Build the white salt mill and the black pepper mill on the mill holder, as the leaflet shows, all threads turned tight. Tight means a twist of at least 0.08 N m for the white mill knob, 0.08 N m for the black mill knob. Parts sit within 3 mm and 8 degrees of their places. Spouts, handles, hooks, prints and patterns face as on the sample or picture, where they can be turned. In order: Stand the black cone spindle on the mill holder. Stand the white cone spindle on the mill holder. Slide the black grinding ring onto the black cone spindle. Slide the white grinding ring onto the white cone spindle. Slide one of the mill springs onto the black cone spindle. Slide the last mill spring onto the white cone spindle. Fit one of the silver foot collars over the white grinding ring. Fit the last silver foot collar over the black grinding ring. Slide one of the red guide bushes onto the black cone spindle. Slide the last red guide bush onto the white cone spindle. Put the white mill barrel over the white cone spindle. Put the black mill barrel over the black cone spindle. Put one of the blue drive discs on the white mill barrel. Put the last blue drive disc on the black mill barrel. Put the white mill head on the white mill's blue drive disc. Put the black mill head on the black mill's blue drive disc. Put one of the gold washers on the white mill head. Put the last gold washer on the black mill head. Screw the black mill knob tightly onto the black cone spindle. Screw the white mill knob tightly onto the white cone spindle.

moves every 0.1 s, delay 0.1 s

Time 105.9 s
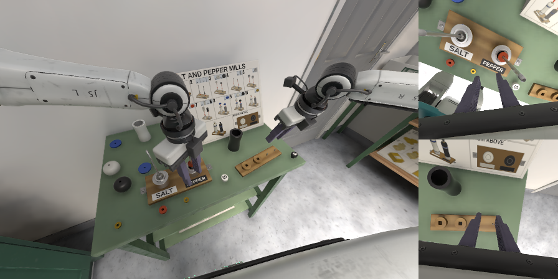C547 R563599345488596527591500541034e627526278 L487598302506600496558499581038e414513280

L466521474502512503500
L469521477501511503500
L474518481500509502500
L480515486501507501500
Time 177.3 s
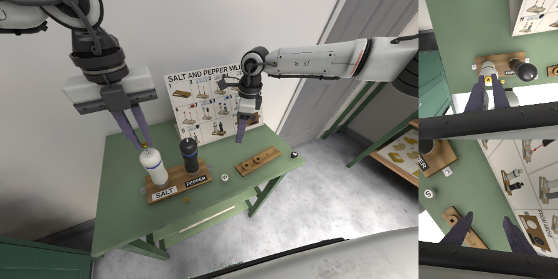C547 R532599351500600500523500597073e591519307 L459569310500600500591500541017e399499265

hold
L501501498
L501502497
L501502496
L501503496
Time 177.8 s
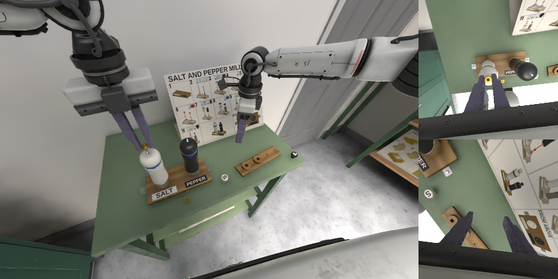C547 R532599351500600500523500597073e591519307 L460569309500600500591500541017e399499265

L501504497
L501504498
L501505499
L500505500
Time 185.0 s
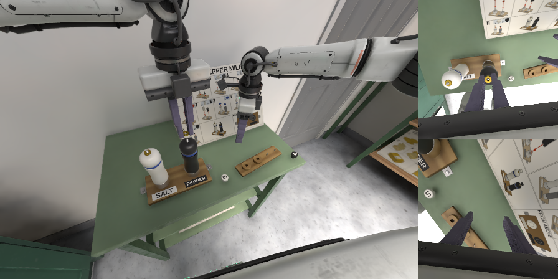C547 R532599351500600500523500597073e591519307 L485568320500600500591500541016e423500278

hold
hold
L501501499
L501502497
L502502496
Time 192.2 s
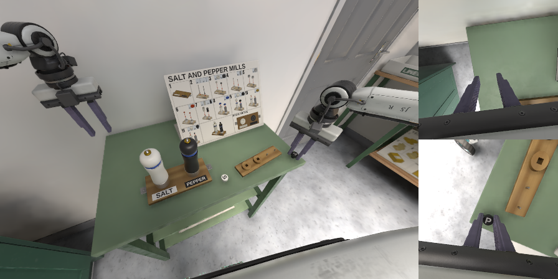C547 R587614337500600500436500577024e629532276 L406586340500600500591500541040e391517267

R476473496500489500500e494489508
R466469495500484500500e490484513
R460468493499482500500
R458469493499481500500
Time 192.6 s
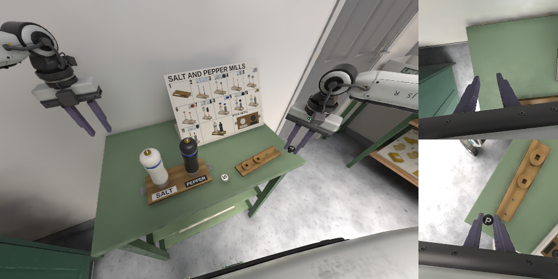C547 R577602335500600501425500566024e626527279 L406585340500600500591500541040e391517267

R458472493500481500500
R458473493500481501500
R457474493499481501500
R457476494499482500500e474479520
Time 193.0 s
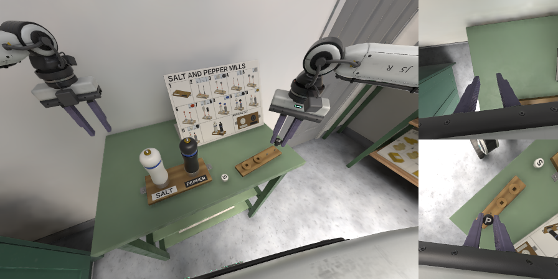C547 R558589332500600501409500541024e619520287 L406585340500600500591500541040e391517267

R456478494500482500500
R456480493500481501500 L500500500
R457481493500481501500
R457482494500481501500
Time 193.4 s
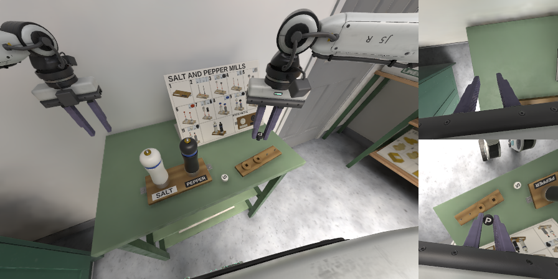C547 R539579329500600500401500513024e606512296 L406585340500600500591500541040e391517267

R456484493500481500500
R456485493500481500500e464486513
R456486493500481501500e463488511
R456488494500482501500e463492510
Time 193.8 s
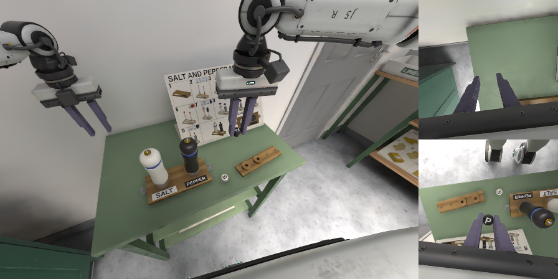C547 R519572326501600500401501484024e590507303 L406585340500600500591500541040e391517267

R457491494500482501500e462494509
R456492494500481501500
R457493493501481501500
R462495494501484500500
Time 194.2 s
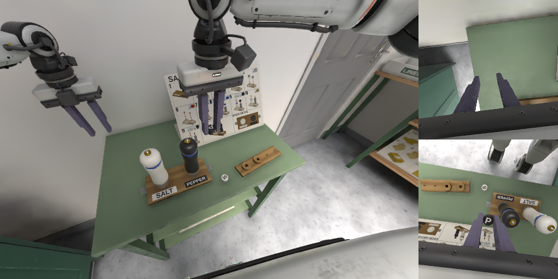C547 R500567323500600500410500456024e573504307 L406586340500600500591500541040e391517267

R468498495500487500500
R477499497500490501500
R487500499500494501500
R494500500
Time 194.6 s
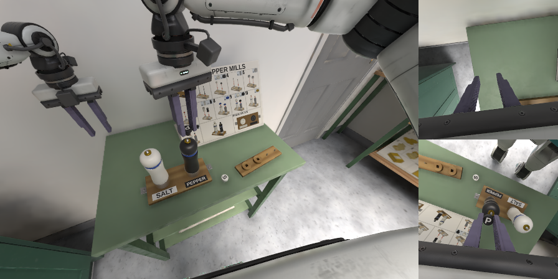C547 R485566321500600500421500438024e559504308 L406586340500600500591500541040e391517267

hold
hold
hold
R501500499
R502501498
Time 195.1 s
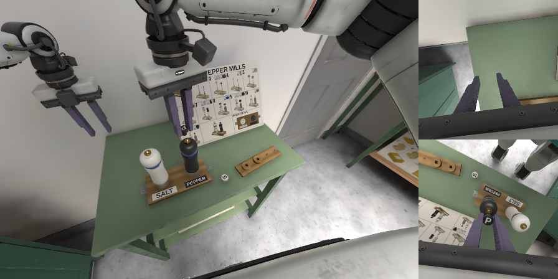C547 R484566321500600500423500437024e558504308 L406586340500600500591500541040e391517267

R503502497
R503502497
R503502497
R502503497
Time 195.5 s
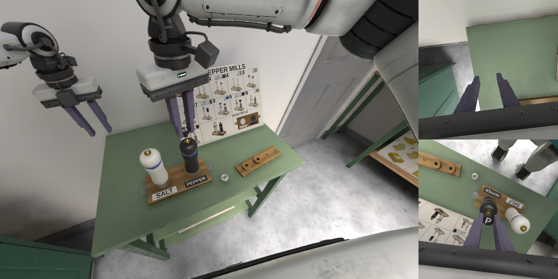C547 R485567319500600500423500437024e559505309 L406586340500600500591500541040e391518267

R502503498
R501504499
R501505499
R500505500
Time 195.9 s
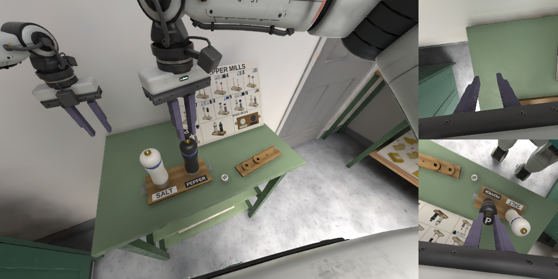C547 R486568318500600500422500437024e560505309 L406586340500600500591500541040e391518267

R500503500e501497498
Re500497498
R500500500
Re500504502
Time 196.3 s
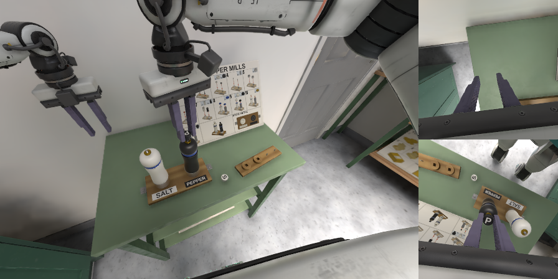C547 R486569318500600500422500437024e560504308 L406585340500600500591500541040e391517267

hold
hold
hold
hold
R500500500500512500500
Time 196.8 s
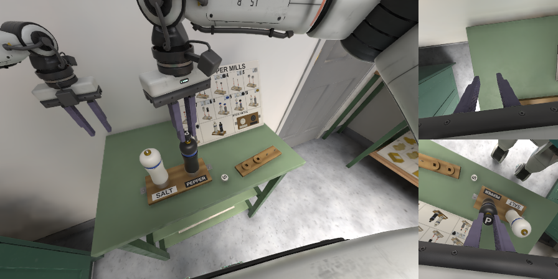C547 R486569318500600500422500437024e560505309 L406585340500600500591500541040e391517267

R500500500500525500500
R500500500500537500500
R499500500500547500500e499489495
R499500500500551500500
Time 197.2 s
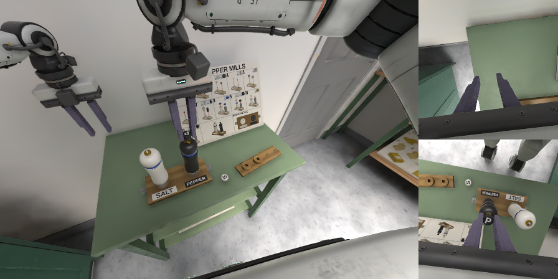C547 R486569318500600500406500467024e560504308 L406585340500600500591500541040e391517267

R500500500501551500500
R500500500501551500500e498487493
R500500500500551500500
R500500500500552500500
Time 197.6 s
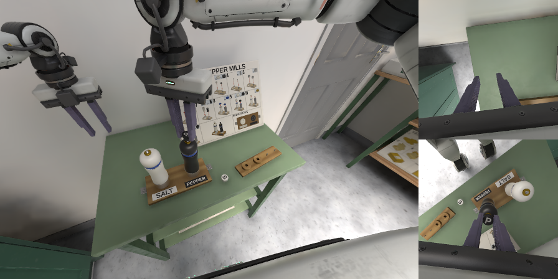C547 R485569318500600501410500543024e559499305 L406586340500600500591500541040e391517267

R500500500500552500500e496487492
R500500500500551500500
R500500500500551500500
R500500501500551500500e495487490
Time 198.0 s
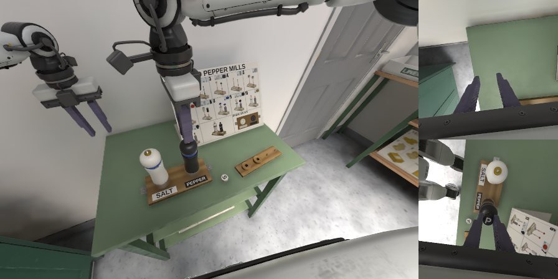C547 R485569318500600500458500591024e558493302 L406586340500600500591500541040e391518267

R500500501500551500500
R500501500500552500500
R500501500501552500500e493486488
R500501500501551500500
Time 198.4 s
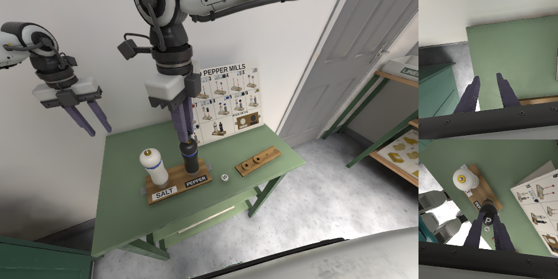C547 R485569319500600500544500590024e556488298 L406586340500600500591500541040e391517267

R500501500500551500500
R500501501500551500500e490487486
R500501501500551499500
R500501500500551499500e492491489
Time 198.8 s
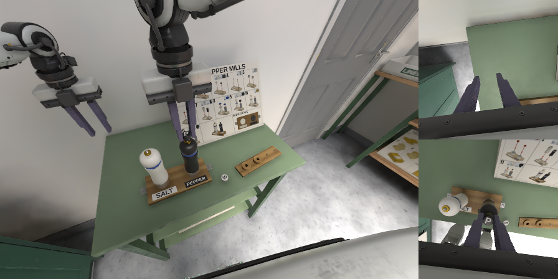C547 R485569319500600500595500532024e553482292 L406586340500600500591500541040e391517267

R501501500500552500500e497495494
R501501500500552500500e499498498
R500501500500551500500e500500500
R500501500500551499500e500501501
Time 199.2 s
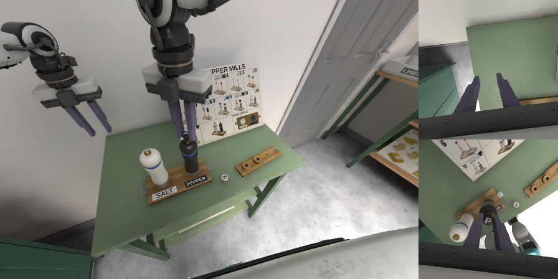C547 R485569319500600500593500464024e551479289 L406586340500600500591500541040e391517267

R500501500500550500500e498499498
R500501500500541500500
R500501500500531500500
R500501500500517500500
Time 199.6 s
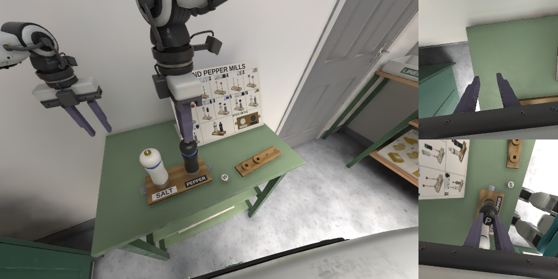C547 R485569319499600500544500410024e550478288 L406586340500600500591500541040e391518267

hold
hold
R500501500500500500510
R500501500500500500509
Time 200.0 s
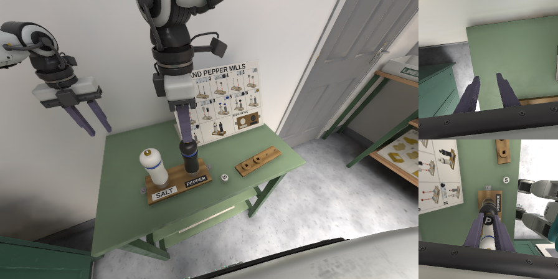C547 R485569319499600500523500403024e549477286 L406585340500600500591500541040e391517267

hold
hold
R500500500500498500500
R500499500500487500500
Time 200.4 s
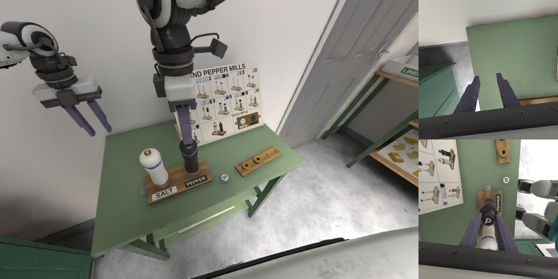C547 R486569319500600500523500403033e549477286 L406585340500600500591500541040e391517267

R500499500500474500500
R500500500500462500500
R500500500500452500500
R500500500500448500500
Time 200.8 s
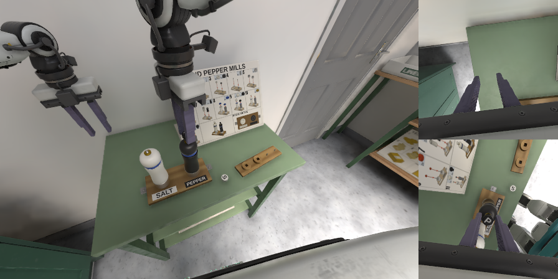C547 R486569318500600500564500423033e552480290 L406585340500600500591500541040e391517267

R500500500500448500500
R500500500500447500500
R500500500500447500500
R500500500500447500500e504512510
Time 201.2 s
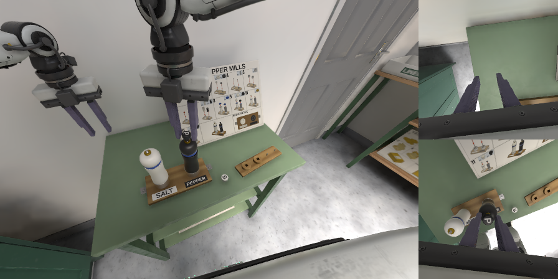C547 R486569319500600500600500493033e556486296 L406585340500600500591500541040e391517267

R500500500500447500500
R500500500500448500500
R500500500500448500500
R500501500500447500500
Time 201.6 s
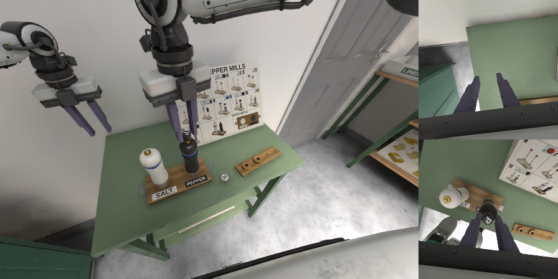C547 R486569319500600500580500560033e558492301 L406585340500600500591500541040e391517267

R500501500500447500500e502511508
R500500500500447500500
R499500500500447500500
R500500500500447500500
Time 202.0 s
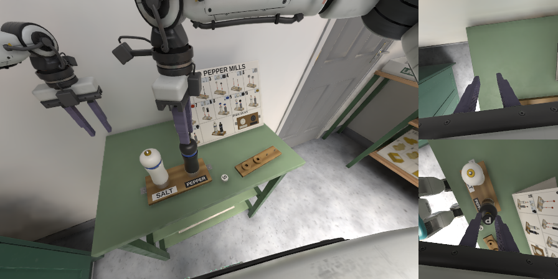C547 R486569319500600500502500600033e559498305 L406586340500600500591500541040e391517267

R500500500500447500500e500510505
R500500500500448499500
R500500500500448499500
R500500500500447500500
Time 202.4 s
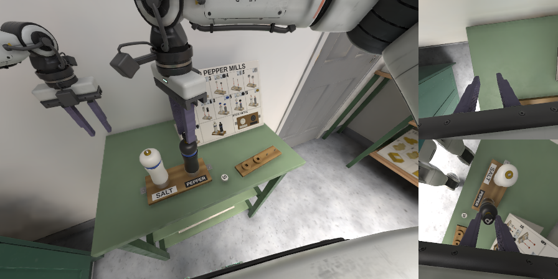C547 R485569319500600501429500570033e560502308 L406585340500600500591500541040e391517267

R500500500500447500500e501509504
R500500500500447500500
R499500500500447500500
R500501500500447500500
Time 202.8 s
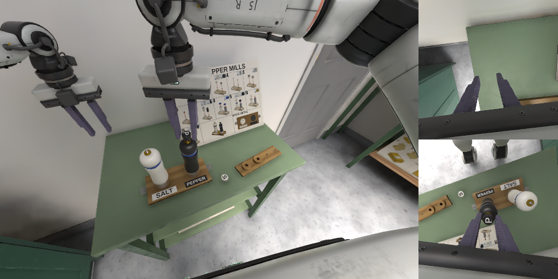C547 R485569319500600501400500507033e560507310 L406585340500600500591500541040e391517267

R500500500500449499500e499507503
R500500499500457499500
R500500499500468500500
R500500500500483500500
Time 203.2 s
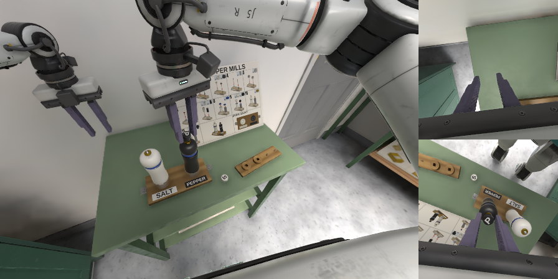C547 R485569319500600500422500437033e560511311 L406586340500600500591500541040e391518267

R500500501500495500500
hold
R500500500500500500485
hold
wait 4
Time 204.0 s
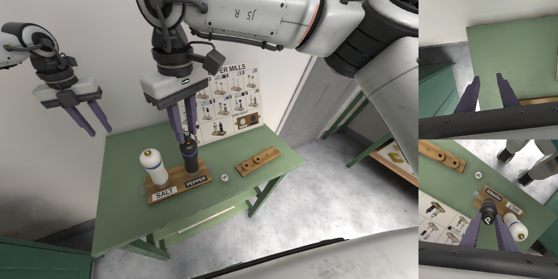C547 R485569319500600500433500426033e560512312 L406586340500600500591500541040e391518267

hold
hold
hold
R500500500500500500494
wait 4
R500500500500513500500
R500500500500527500500
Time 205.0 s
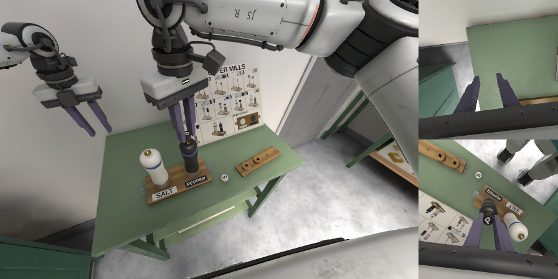C547 R485569319500600500433500426024e560512312 L406586340500600500591500541040e391518267

R500500500500538500500e500492497
R500500500500547500500
R500500500500552500500
R500500500500553500500e500489496
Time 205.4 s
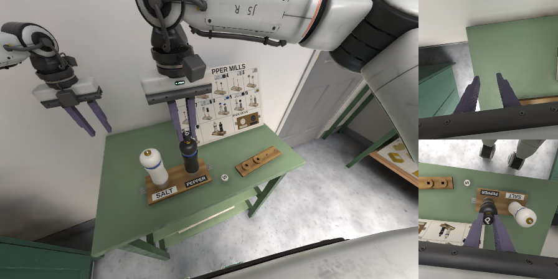C547 R485569319500600500404500473024e560509311 L406586340500600500591500541040e391518267

R500500500500553500500
R500500500500552500500
R500500500500552500500
R500500500500553500500e499488494
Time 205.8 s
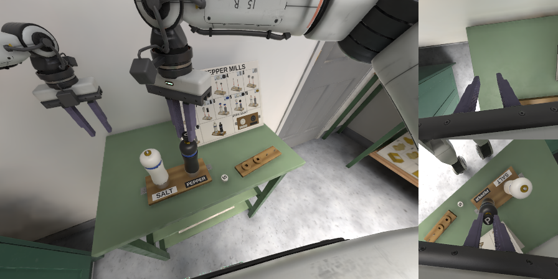C547 R485570319500600500414500550024e560505309 L406586340500600500591500541040e391518267

R500500500500553500500
R500500500501552500500
R500500500501552500500e499487493
R500500500500553500500
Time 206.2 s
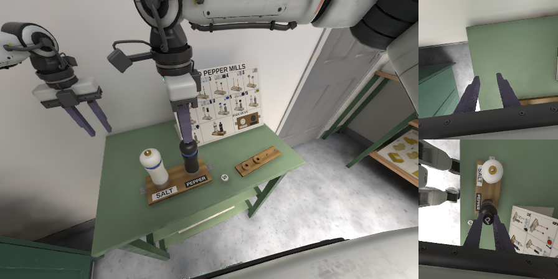C547 R485569319501600500476500597024e559500306 L406586340500600500591500541040e391518267

R500500500500553500500
R500500500500552500500e498486491
R500500500500552500500
R500500500501553500500
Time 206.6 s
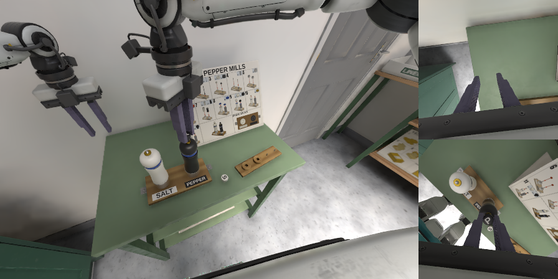C547 R485569319500600499554500584024e558495303 L406586340500600500591500541040e391518267

R500500500500553500500
R500500500500552500500
R500500500500552499500e493485488
R500500500500553499500
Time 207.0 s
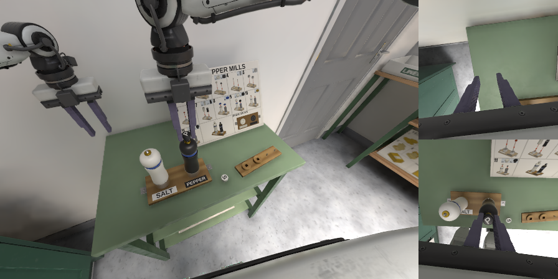C547 R485569319500600499596500529024e557489299 L406586340500600500591500541040e391518267

R500500500500553500500
R500500500500552500500
R500500500500552499500
R500500500500551499500e489486483
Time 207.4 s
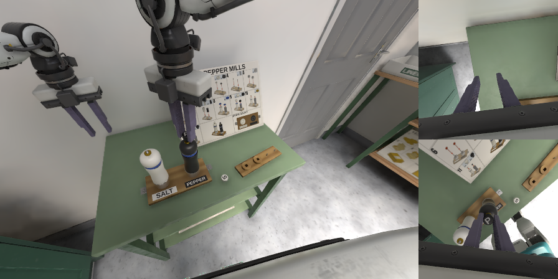C547 R485570319499600499582500443024e554483294 L406586340500600500591500541040e391518267

R501500500500543500500
R501500500500531500500
R500500500500517500500
hold
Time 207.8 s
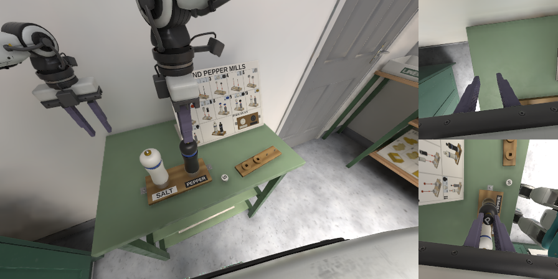C547 R485569319499600500531500405024e550478288 L406586340500600500591500541040e391518267

hold
R500500500500500500510
R500500500500500500509
hold
hold
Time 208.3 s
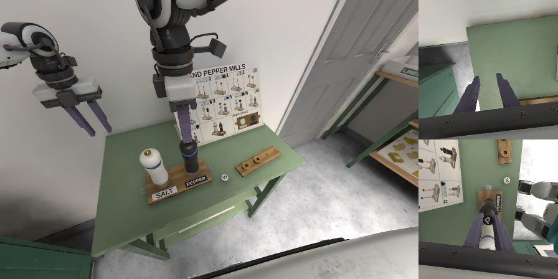C547 R485570319499600500526500403024e550478287 L406586340500600500591500541040e391518267

R500500500500498500500
R500500500500487500500
R500500500500475500500
R500500500500462500500
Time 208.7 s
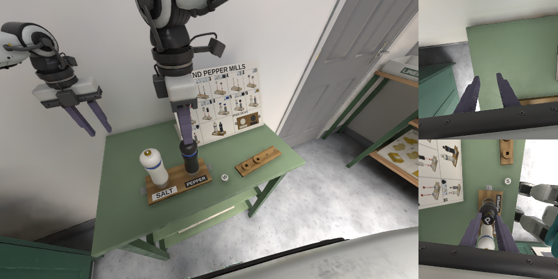C547 R485570319499600500530500405033e550479288 L406586340500600500591500541040e391518267

R500500500500452500500
R500500500500448500500
R500500500500447500500
R500500500500447500500
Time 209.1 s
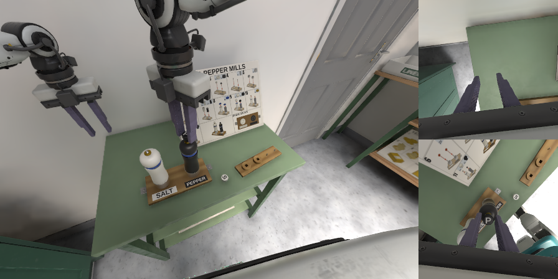C547 R485569319500600500580500440033e554484294 L406586340500600500591500541040e391518267

R500500500500448500500e505512510
R500500500500448500500
R500500500500447500500
R500501500500447500500
